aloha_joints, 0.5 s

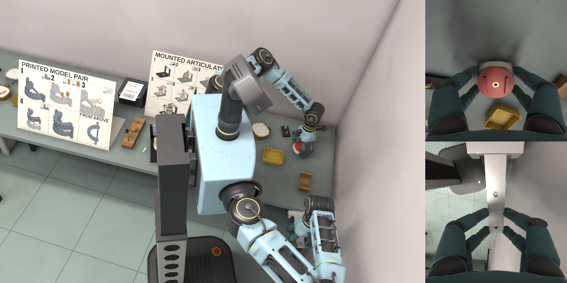R joints 92 65 -106 141 79 -81 87, 310 -189 990, 0 0 -100, 98 -18 0, 19, tips 19 -18 130, 19 18 131, -19 18 131, -19 -17 131. L joints 80 52 -111 86 -95 60 -49, 486 306 850, 0 0 -100, 10 -100 0, 55, tips 19 35 130, 19 -36 131, -19 -36 131, -19 34 131. Torso joints 780. Base. Camera -155 -721 2193, 15 62 -77, 99 -13 8
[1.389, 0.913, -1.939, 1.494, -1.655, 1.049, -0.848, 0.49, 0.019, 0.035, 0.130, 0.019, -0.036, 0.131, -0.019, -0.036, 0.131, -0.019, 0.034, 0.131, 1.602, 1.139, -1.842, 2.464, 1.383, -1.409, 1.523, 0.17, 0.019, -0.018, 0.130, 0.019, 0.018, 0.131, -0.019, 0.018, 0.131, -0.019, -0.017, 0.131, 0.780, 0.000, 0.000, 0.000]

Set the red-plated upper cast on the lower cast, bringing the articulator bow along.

[1.426, 0.936, -1.938, 1.532, -1.649, 1.081, -0.840, 0.34, 0.019, 0.013, 0.125, 0.019, -0.002, 0.121, -0.019, -0.001, 0.120, -0.019, 0.001, 0.120, 1.603, 1.142, -1.840, 2.467, 1.385, -1.409, 1.522, 0.04, 0.019, 0.004, 0.119, 0.019, -0.017, 0.109, -0.019, -0.018, 0.109, -0.019, 0.018, 0.109, 0.780, 0.000, 0.000, 0.000]
